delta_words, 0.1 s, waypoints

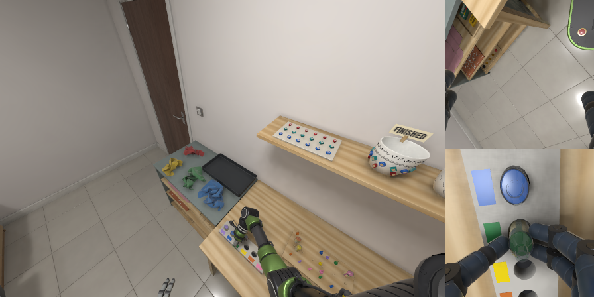R 103 1009 331, 3 100 3, 68 -4 73, 18, tips 0 -18 145, 12 18 146, -12 16 146. L -217 833 42, 3 88 48, -4 48 -88, 126, tips 0 75 145, 12 -74 147, -12 -74 147. Base. Camera 1845, 0 65 76, 100 0 0

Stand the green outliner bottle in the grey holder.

R right 3 up 21 tipaway 0 open 5t500496500i500503500m500503500 L right 0
